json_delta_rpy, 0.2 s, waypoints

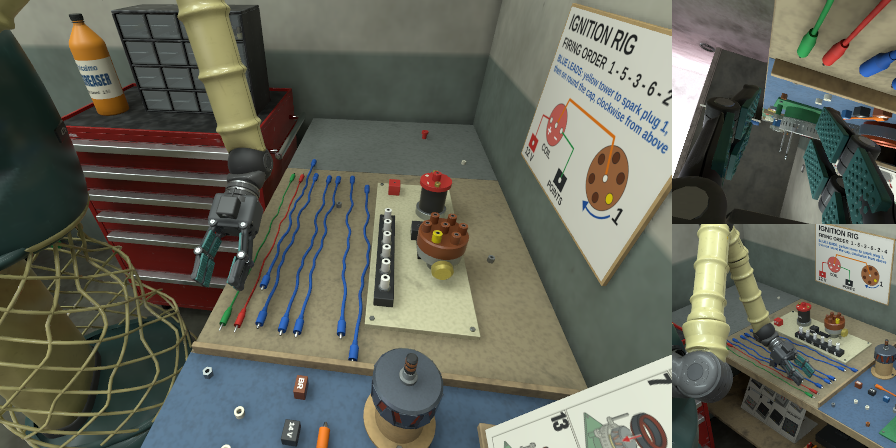R 461 -407 90, -43 -78 -45, 88 -48 -1, 50. Base. Camera 507 -868 520, 27 74 -61, 94 -35 -1

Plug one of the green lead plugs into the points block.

{"arm": {"position": {"x": -0.7, "y": -0.6, "z": -1.3}, "rotation": {"roll": 0.1, "pitch": 0.0, "yaw": 0.0}, "grip": 0.15}}
